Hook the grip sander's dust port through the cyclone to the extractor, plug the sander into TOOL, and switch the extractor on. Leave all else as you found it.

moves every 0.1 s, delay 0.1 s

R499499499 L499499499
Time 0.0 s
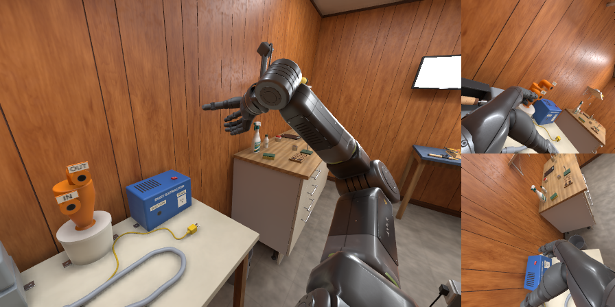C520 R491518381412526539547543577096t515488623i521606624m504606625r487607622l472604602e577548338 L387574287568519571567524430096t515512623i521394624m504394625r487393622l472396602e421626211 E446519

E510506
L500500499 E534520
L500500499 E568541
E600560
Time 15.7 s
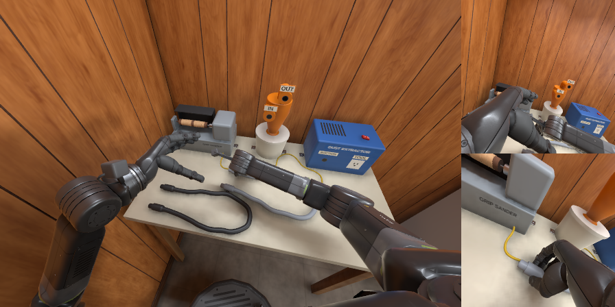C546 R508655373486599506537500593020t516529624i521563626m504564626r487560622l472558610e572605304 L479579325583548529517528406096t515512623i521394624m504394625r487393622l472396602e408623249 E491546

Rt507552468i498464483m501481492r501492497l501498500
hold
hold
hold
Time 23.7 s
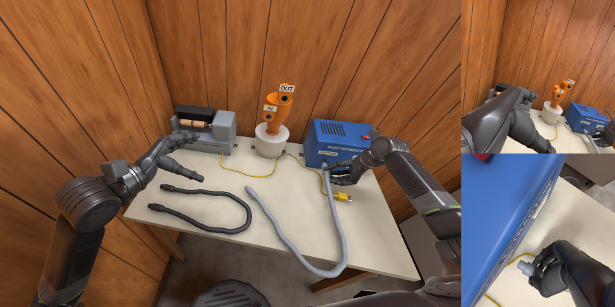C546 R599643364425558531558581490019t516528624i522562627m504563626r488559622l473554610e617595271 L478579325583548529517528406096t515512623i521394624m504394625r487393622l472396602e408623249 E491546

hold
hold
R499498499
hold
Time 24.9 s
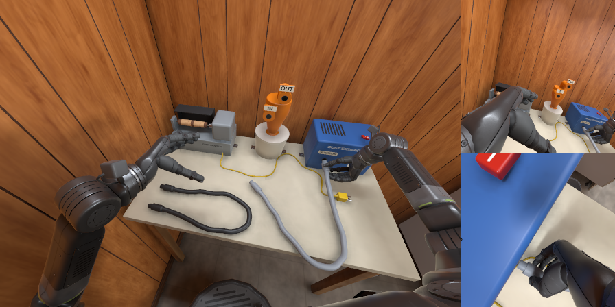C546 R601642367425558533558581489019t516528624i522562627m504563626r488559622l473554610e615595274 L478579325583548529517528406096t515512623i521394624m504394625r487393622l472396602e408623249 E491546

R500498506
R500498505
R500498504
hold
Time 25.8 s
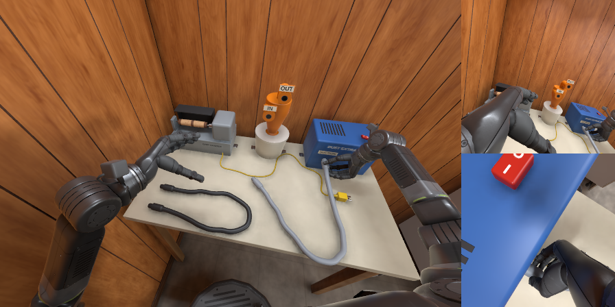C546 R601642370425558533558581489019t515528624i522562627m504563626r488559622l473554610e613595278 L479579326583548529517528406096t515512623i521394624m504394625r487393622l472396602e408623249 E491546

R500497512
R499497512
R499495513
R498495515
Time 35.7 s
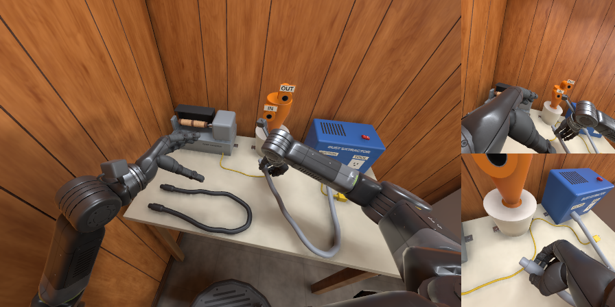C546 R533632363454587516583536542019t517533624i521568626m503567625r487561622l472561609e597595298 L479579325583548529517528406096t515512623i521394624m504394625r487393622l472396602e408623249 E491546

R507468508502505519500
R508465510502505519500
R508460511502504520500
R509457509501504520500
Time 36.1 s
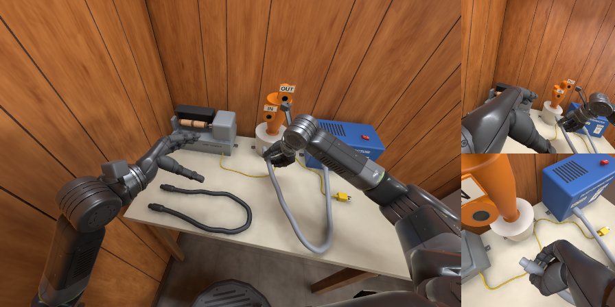C546 R536618367434571523573556538019t517533624i521568626m503567625r487561622l472561609e604592294 L479579325583548529517528406096t515512623i521394624m504394625r487393622l472396602e408623249 E491546

R509454507499505519500
R508452503497505518500e510487500
R507449500495506518500
R507452495492506517500
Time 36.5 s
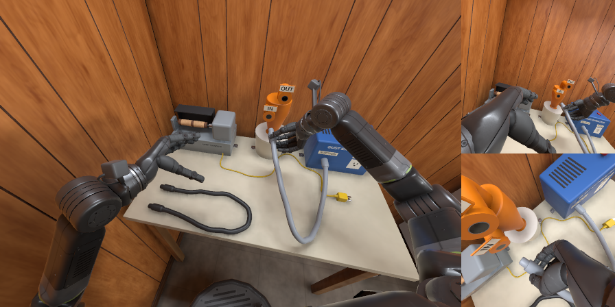C546 R539598370418551527558575532019t517533624i521568626m503567625r487561622l472561609e608587293 L479579325583548529517528406096t515512623i521394624m504394625r487393622l472396602e408623249 E491546

R506455493489506516500
R505462494487507514500
R505468498487507513500
R505477504487507512500
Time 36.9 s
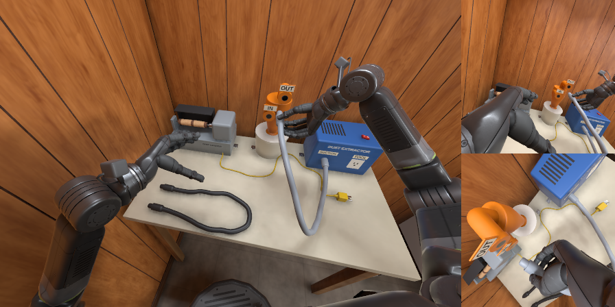C546 R541580368411537529542590515019t516533624i521567626m503567625r487562622l472561609e608582296 L479579325583548529517528406096t515512623i521394624m504394625r487393622l472396602e408623249 E491546

R504485510487507510500
R503492514490506507500
R503497516494504503500t507549469i498467486m502482493l500499500
R502500512497502501500
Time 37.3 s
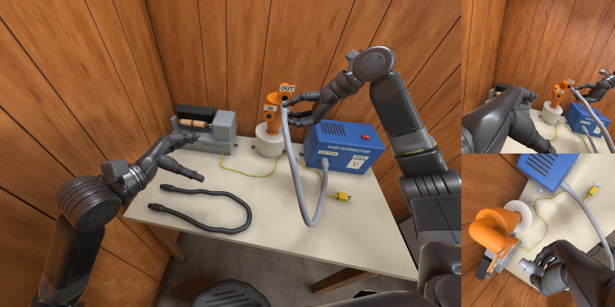C546 R544574372410530531531595497019t516533624i521567626m503567626r487562622l472561609e605580300 L479579325583548529517528406096t515512623i521394624m504394625r487393622l472396602e408623249 E491546

hold
hold
hold
hold
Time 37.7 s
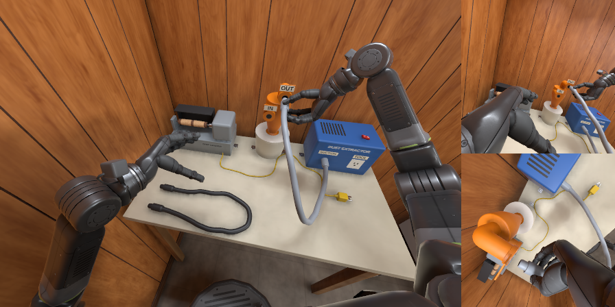C546 R544575375410530531531595496019t514532624i524565626m505567626r487564623l472560609e604580301 L479579325583548529517528406096t515512623i521394624m504394625r487393622l472396602e408623249 E491546

hold
R498498499
hold
R498498498
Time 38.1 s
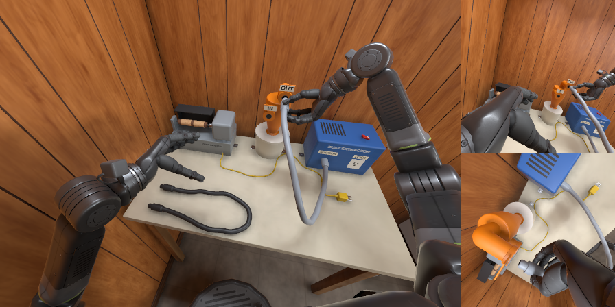C546 R544575375410530531531595496019t514532624i524565626m505567626r487564623l472560609e604580301 L479579325583548529517528406096t515512623i521394624m504394625r487393622l472396602e408623249 E491546

hold
hold
R500499502495501501500
R501499506492501502500
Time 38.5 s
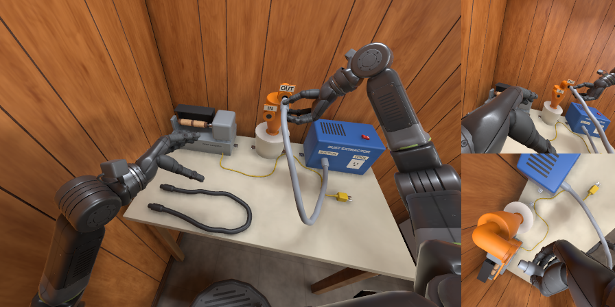C546 R544575375410530531531595496019t514532624i524565626m505567626r487564623l472560609e603580302 L479579325583548529517528406096t515512623i521394624m504394625r487393622l472396602e408623249 E491546

R501499507492500502500
R500499506493500501500
hold
hold
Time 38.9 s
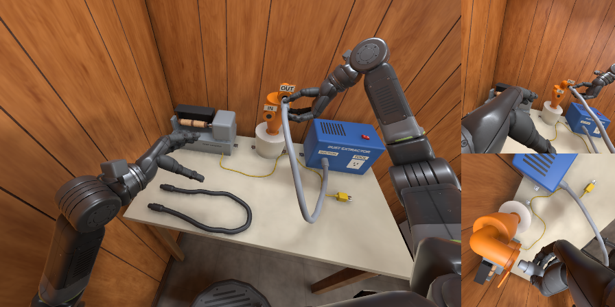C546 R545575377409532528529595486019t514532624i524565626m505567626r487564623l472560609e601578305 L479579325583548529517528406096t515512623i521394624m504394625r487393622l472396602e408623249 E491546

hold
hold
hold
R499498503498500501500
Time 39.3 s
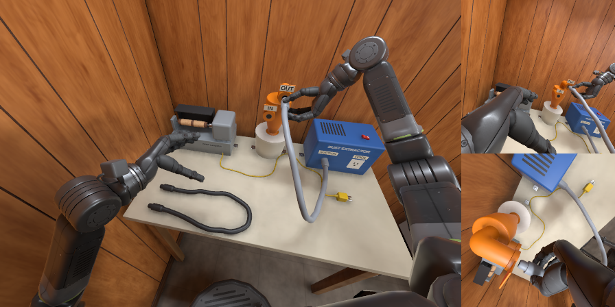C546 R545575377410532528529595486019t514532624i524565626m505567626r487564623l472560609e601578305 L479579325583548529517528406096t515512623i521394624m504394625r487393622l472396602e408623249 E491546

R500498506
R500498506t509551468i496468485m500481492r501489496l500499500
R500499505499501500500
R500499505
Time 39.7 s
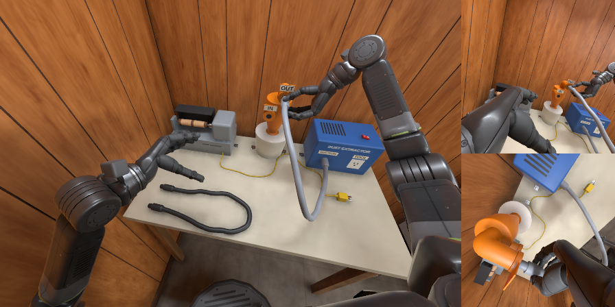C546 R546575380409532527528595485019t514532624i523565626m505567626r487565623l472559609e599577306 L479579325583548529517528406096t515512623i521394624m504394625r487393622l472396602e408623249 E491546

R500498505
hold
hold
hold
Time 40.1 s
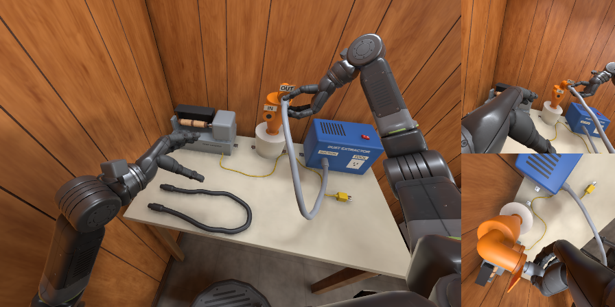C546 R546575382409532528528595484019t513532624i522565626m505568626r487565623l472559609e598576308 L479579325583548529517528406096t515512623i521394624m504394625r487393622l472396602e408623249 E491546

hold
R499498504
R500498507
R500497509
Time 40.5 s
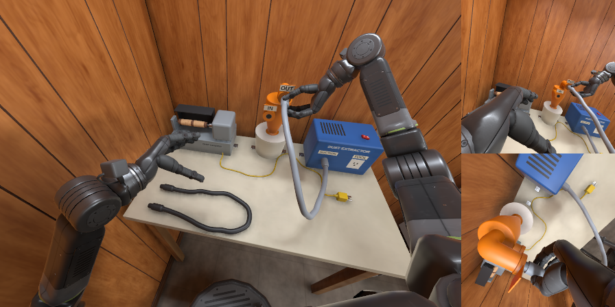C546 R546575383409532528528595484019t513532624i522566626m505568626r487565623l472559609e598575308 L479579326583548529517528406096t515512623i521394624m504394625r487393622l472396602e408623249 E491546

R499497509
R499496510
R500495511
R500495513
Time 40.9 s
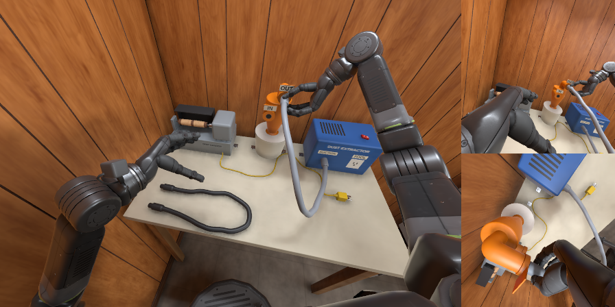C546 R546575385409532527529594483019t512533624i521566626m505568626r487565623l472559609e596574311 L479579326583548530517529406096t515512623i521394624m504394625r487393622l472396602e408623250 E491546

R500495515
hold
R499495511
Ri499466485m500479492r502488496
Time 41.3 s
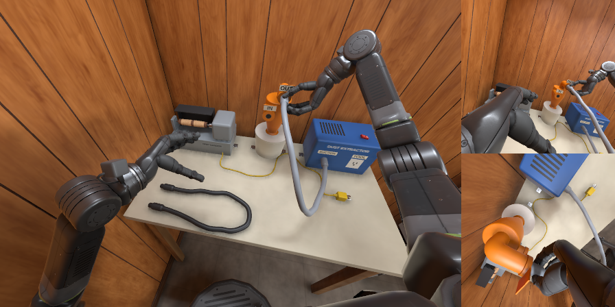C546 R546575386409533526529594483019t511534623i521567626m505569627r486566623l472559609e595573312 L479579326583548530517529406096t515512623i521394624m504394625r487393622l472396602e408623250 E491546

hold
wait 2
R499497506
R498498502
R498499499
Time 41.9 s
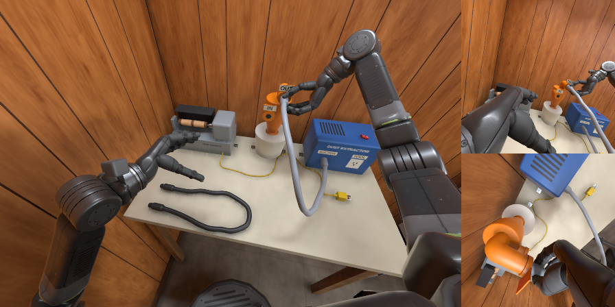C546 R547575386409533527529594483019t511534623i520567626m504569627r487566623l472559609e595573311 L479579326583548530517528406096t515512623i521394624m504394625r487393622l472396602e408623250 E491546

R497499496
hold
hold
hold
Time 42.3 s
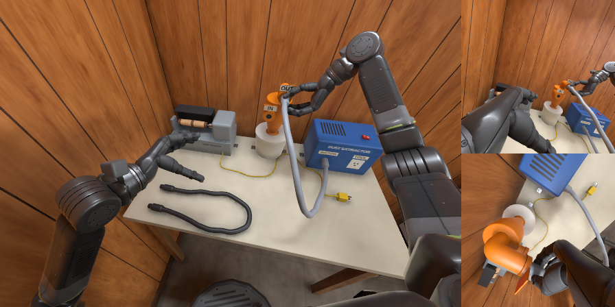C546 R546575384409532528528595484019t512533624i521567626m504568627r487566623l472559609e597575309 L479579325583548529517528406096t515512623i521394624m504394625r487393622l472396602e407623248 E491546

R497499498500500500500t510549470i499468486m500480492r501490496
Rt508537481i499476491m500486494r500495498l500505501
R497499498500500500500t504508497i500495498m500499498r500505499l499513501
Rt503486500i500509499m500508498r500511499l500518500
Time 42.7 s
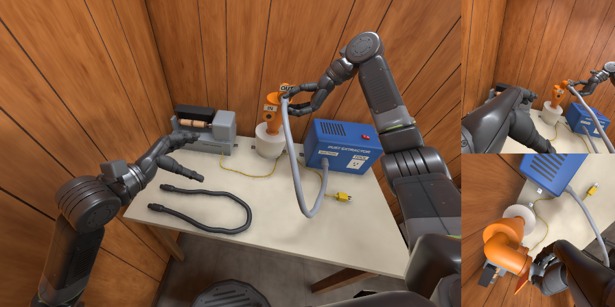C546 R546575384410532528529595485020t512533624i521567626m504569626r487566622l472561610e597575309 L478579325583548529517528406096t515512623i521394624m504394625r487393622l472396602e407623249 E491546

Rt503482501i501511499m500509499r501511499
Rt503480500i500511499m500508499r500509500l501510499
Rt500491500i500506500m500504500r500503500
Rt500498500i500501500m500501500
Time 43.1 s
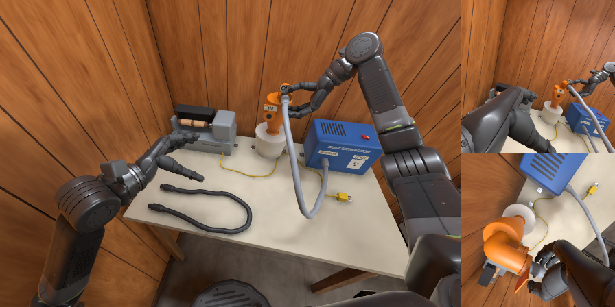C546 R546575384409532528529595485048t516515624i521578625m504578625r488578622l472579609e597575309 L479579325583548529517528406096t515512623i521394624m504394625r487393622l472396602e408623249 E491546

Rt499502500m500499500
Ri500498500
Rt500501500
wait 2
R506496493 L494496502498498498500
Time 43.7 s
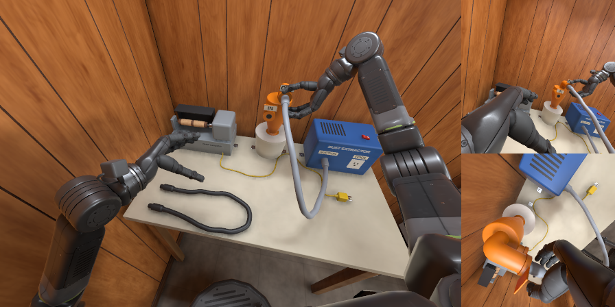C546 R546575384409532528529595484046t515516624i521577625m504578625r487578622l472580609e597575309 L479579325583548529517528406096t515512623i521394624m504394625r487393622l472396602e408623249 E491546

R514492487501499499500e518494489 L488493505495497496500
R523488478504498497500e529490481 L484494503492497492500
R527486470507496494500e533490476 L482497498490498489500
R519486463510494491500e534489472 L480501493489499487500
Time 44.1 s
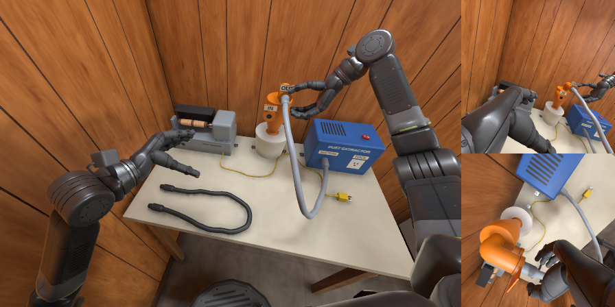C546 R553572378410534528532594488046t515516624i521577625m504578625r487578622l472580609e607572301 L474577327585544528522518404096t515512623i521394624m504394625r487393622l472396602e407622248 E491546

R507488460511492489500e531487472 L478505489488500485500
R494490458510493490500 L473510485487500485500
R486492459509494492500 L467516483487499488500
R486494467506496494500 L461523483489497495500
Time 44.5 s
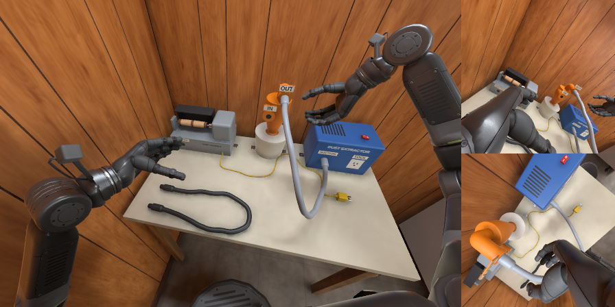C546 R555568362413542525545589506046t515516624i521577625m504578625r487578622l472580609e618569291 L464580322593530522524496403096t515512623i521394624m504394625r487393622l472396602e402623236 E491546

R490495478503497497500 L457528485493494502500
R495498489 L456529489496492509500
R498499497 L457526493499490513500e492492464
L459522497501489516500e496494472
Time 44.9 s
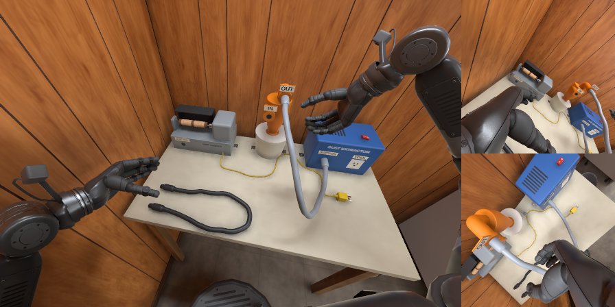C546 R552567354414545524548587511046t515516624i521577625m504578625r487578622l472580609e620568289 L447592317589537528534489407096t515512623i521394624m504394625r487393622l472396602e396619218 E491546

L462517500502489516500
L464512502502489516500
L466508503502490514500
L473503505500491509500
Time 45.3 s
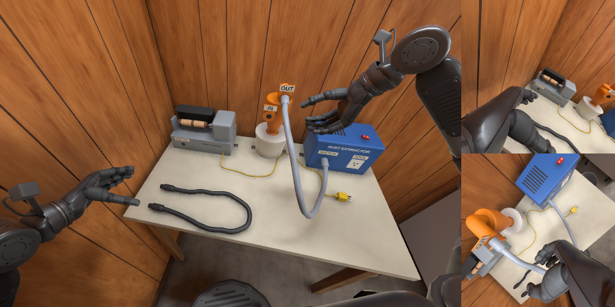C546 R552567354414545524548587511046t515516624i521577625m504578625r487578622l472580609e620568289 L431599318573554542549501413096t515512623i521394624m504394625r487393622l472396602e395617210 E491546

L481500506499493505500
L491498504
L497499501
hold
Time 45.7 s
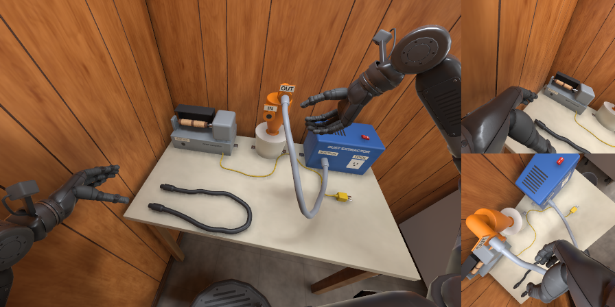C546 R552567354414545524548587511046t515516624i521577625m504578625r487578622l472580609e620568289 L424599319566559547556504417096t515512623i521394624m504394625r487393622l472396602e394616211 E491546

hold
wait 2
R500500501 L500500500
hold
hold
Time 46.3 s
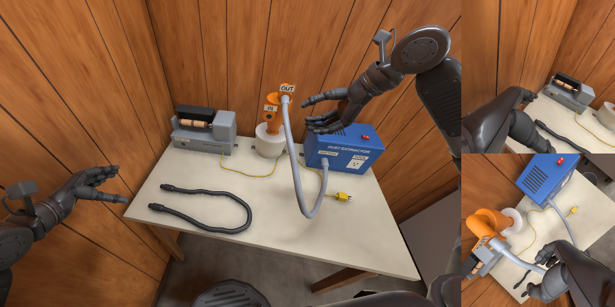C546 R552567354414545524548587511046t515516624i521577625m504578625r487578622l472580609e620568289 L424599319566559547556504417096t515512623i521394624m504394625r487393622l472396602e394616211 E491546

hold
B501497496
B505488484
L501499501 B509475467
R505501503500500500500 B513462451
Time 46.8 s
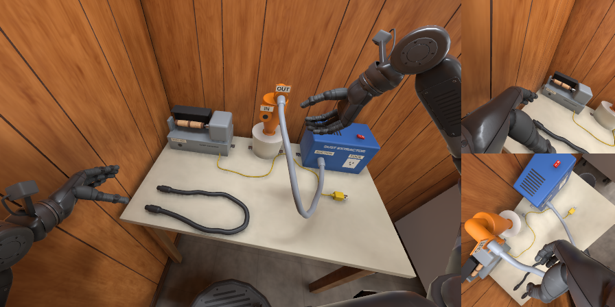C546 R553566354414545524549587511046t515516624i521577625m504578625r487578622l472580609e622568290 L425600320566558547556504417096t515512623i521394624m504394625r487393622l472396602e397616213 E491546

B516452439
B518447432
B518447432
B517450435
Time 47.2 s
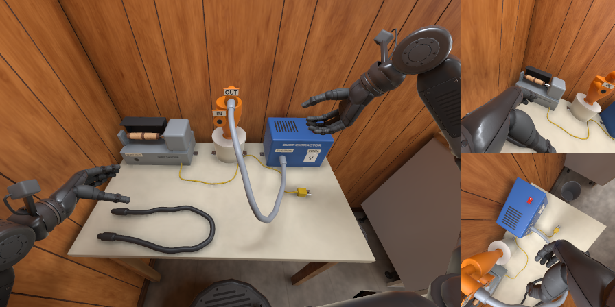C546 R553567354414545524548587511046t515516624i521577625m504578625r487578622l472580609e620568288 L424599319566559547556504417096t515512623i521394624m504394625r487393622l472396602e394616211 E491546

B514459445
B511469458
B507482476
hold
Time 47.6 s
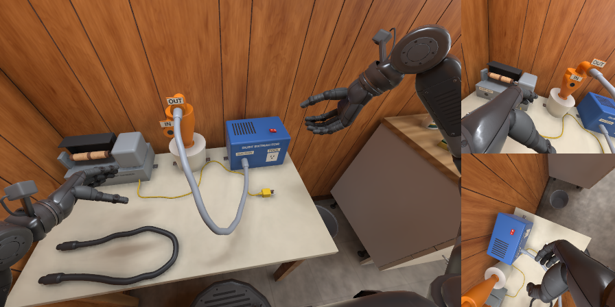C546 R551567354414545524548587511046t515516624i521577625m504578625r487578622l472580609e618568288 L423599319565559547556504417096t515512623i521394624m504394625r487393622l472396602e392616210 E491546

hold
L497500498500500500500
hold
hold
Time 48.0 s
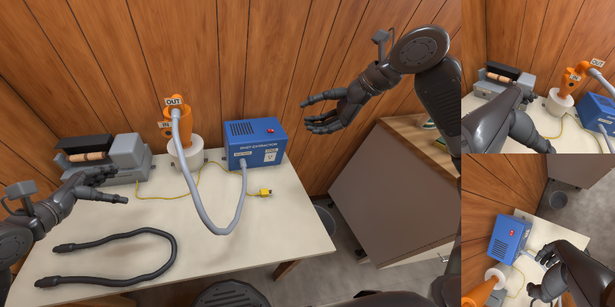C546 R552567354414545524549587511046t515516624i521577625m504578625r487578622l472580609e621568289 L424600319566559547556504417096t515512623i521394624m504394625r487393622l472396602e395616212 E491546

hold
hold
hold
hold
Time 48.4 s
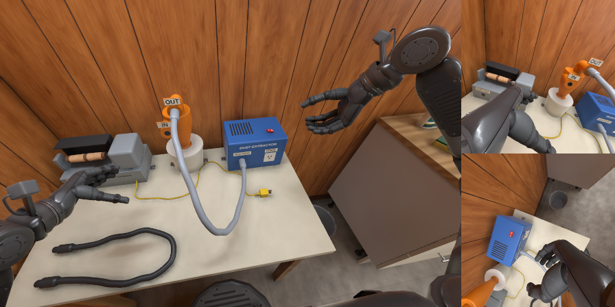C546 R552567354414545524548587511046t515516624i521577625m504578625r487578622l472580609e619568289 L424599319565560547556504417096t515512623i521394624m504394625r487393622l472396602e394616211 E491546

hold
L496502504503500502500t500498501i500502501m500502500r500502500l500501501
L492504508505499504500t500493501i500507501m500508500r500508500l500505503
L487507512508498508500t500489501i500511501m500512500r500512500l500508504
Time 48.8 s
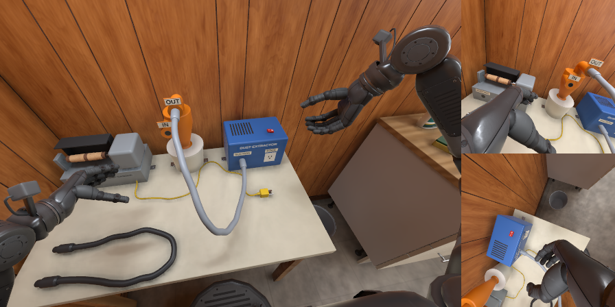C546 R552567354414545524548587511046t515516624i521577625m504578625r487578622l472580609e620568289 L423600321564559549556509418096t515509624i521397625m504396625r488396622l472397603e395617211 E491546

L483509515511498511500t500488500i500513500m500512500r500512500l500508504
L482511515513499513500t500488500i500511500m500512500r500512500l501508504
L484511514514499514500t500495500i500501500m500502500r500506500l501506502
L486510513513500515500t500484500i500508500m500505500r500507500l501508502
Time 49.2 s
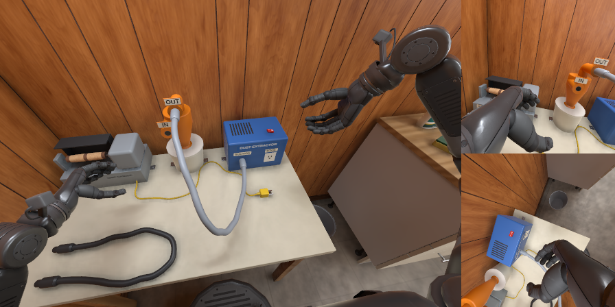C546 R552567354414545524548587511046t515516624i521577625m504578625r487578622l472580609e620568289 L415604327552560561553533422070t515496624i521411625m504410625r488411622l473408608e398618208 E491546

L489509512512501515500t500497500i500502500m500502500r500502500l500501501
L490508511512502516500t500497500i500504500m500505500r500504500l499501500
L492508510512503516500t500495500i500503500m500502500r500502500
L494507508511503516500t501475496i500513499m500506499
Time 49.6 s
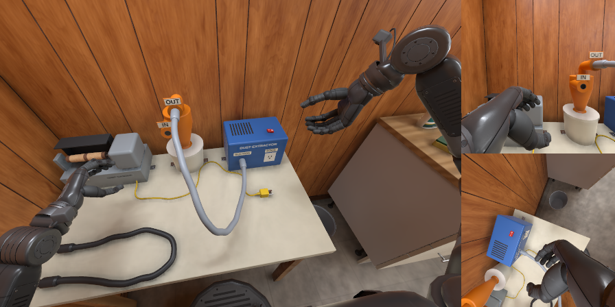C546 R552567354414545524548587511046t515516624i521577625m504578625r487578622l472580609e620568289 L411608333540559570541557429060t515489624i521414626m504413625r488415622l473413609e396616207 E491546

L496507507510504516500t500496500i500502500m500501500
L498507506509505516500t500508500i500498500m500501500
L499506505509505516500
L500506504509506516500i500497500
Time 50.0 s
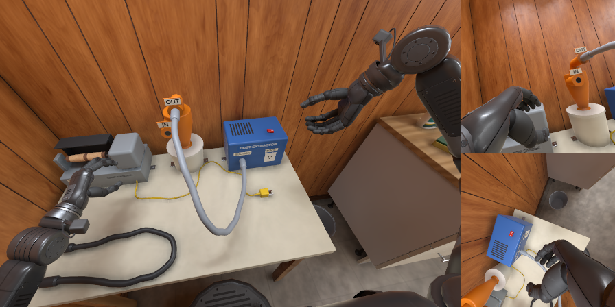C546 R552567354414545524548587511046t515516624i521577625m504578625r487578622l472580609e620568289 L410611335531557576521574436056t515487624i521417625m504415625r488415622l472413609e389611207 E491546

L501506503508507516500
L502506502508508516500
L503505501508508516500
L503506501508509516500
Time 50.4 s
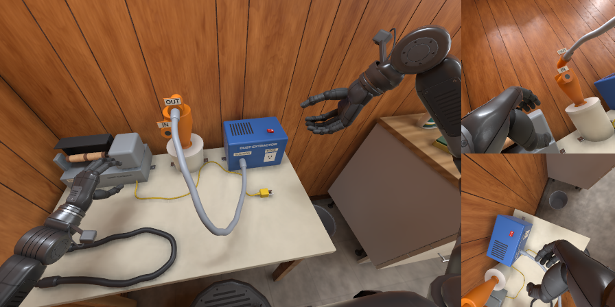C546 R552567354414545524549587511046t515516624i521577625m504578625r487578622l472580609e620568289 L410613336526554580495583445059t515490624i521416625m504415625r488415622l472413609e381602210 E491546

L503506500507509516500
L504505499507510516500
L504505499507510515500
L504506498507510515500
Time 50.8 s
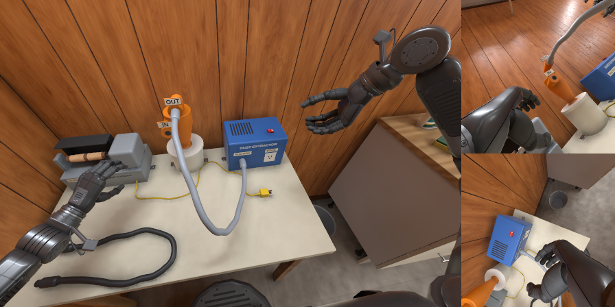C546 R552567354414545524549587511046t515516624i521577625m504578625r487578622l472580609e620568289 L412616336525552582469584456059t515490624i521416625m504415625r488415622l472413609e374594214 E491546

L504506497506511515500
L504506496506512515500
L502506496506512515500
L502506496506512515500
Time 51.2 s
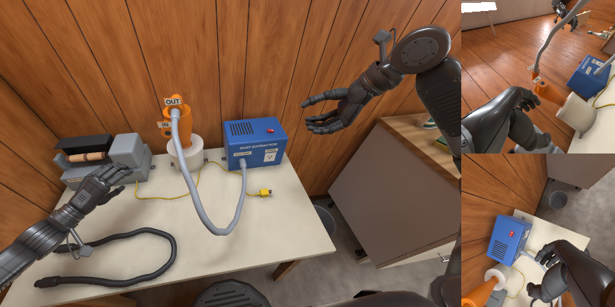C546 R552567354414545524549587511046t515516624i521577625m504578625r487578622l472580609e620568289 L413619335527549583445578471059t515490624i521416625m504415625r488415622l472413609e370588219 E491546

L502505495506512514500
L501506494506512514500
L500507494506512514500
L500506494505513514500
